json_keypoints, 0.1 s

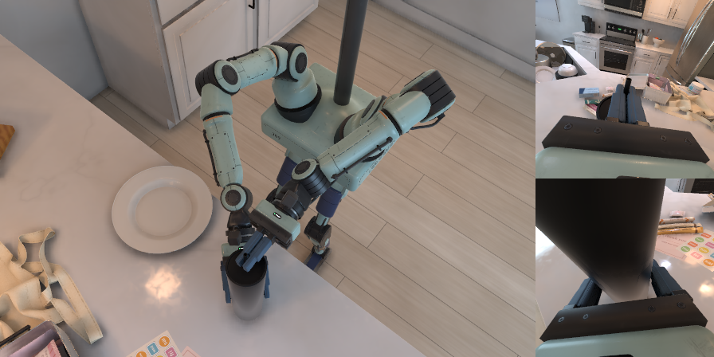R 581 198 93, 61 67 -42, 74 -68 0, 77. L 582 196 286, 99 3 -15, 3 -100 0, 7. Camera 860 454 1186, -43 -33 -84, -63 77 2
{"right": {"points": [507.7, 117.8, 144.1, 545.4, 230.8, 93.4, 616.9, 164.8, 92.9]}, "left": {"points": [463.6, 191.9, 303.5, 582.7, 182.4, 285.9, 581.8, 209.6, 285.9]}}

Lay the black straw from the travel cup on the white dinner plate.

{"right": {"points": [507.6, 118.2, 144.3, 547.0, 229.6, 93.3, 615.3, 166.6, 93.2]}, "left": {"points": [463.6, 192.0, 329.3, 582.7, 182.2, 311.9, 581.8, 209.8, 311.9]}}
